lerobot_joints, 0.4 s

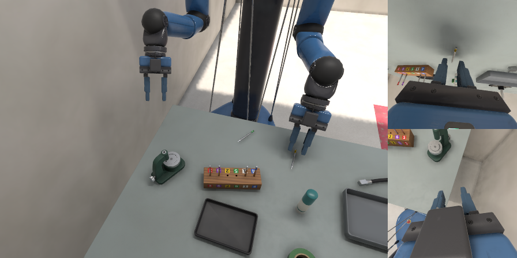R joints 0 -6 125 11 -83 -32, 505 -173 115, 58 19 -79, 51 -84 17, 40. L joints 13 -12 118 8 -73 -14, 477 277 40, 56 -1 -83, 1 100 0, 26. Torso joints 669. Camera 946 198 610, -56 -31 -76, -42 91 -6
{"right_j1.pos": 0.1, "right_j2.pos": -5.7, "right_j3.pos": 125.2, "right_j4.pos": 11.3, "right_j5.pos": -83.4, "right_j6.pos": -32.4, "right_grip.pos": 43, "left_j1.pos": 13.0, "left_j2.pos": -11.7, "left_j3.pos": 118.2, "left_j4.pos": 8.0, "left_j5.pos": -73.0, "left_j6.pos": -13.8, "left_grip.pos": 28, "t1.pos": 668.7}

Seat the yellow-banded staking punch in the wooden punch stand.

{"right_j1.pos": 0.1, "right_j2.pos": -5.6, "right_j3.pos": 125.2, "right_j4.pos": 11.3, "right_j5.pos": -83.4, "right_j6.pos": -32.4, "right_grip.pos": 43, "left_j1.pos": 13.1, "left_j2.pos": -12.1, "left_j3.pos": 116.2, "left_j4.pos": 7.8, "left_j5.pos": -70.8, "left_j6.pos": -13.6, "left_grip.pos": 28, "t1.pos": 668.6}
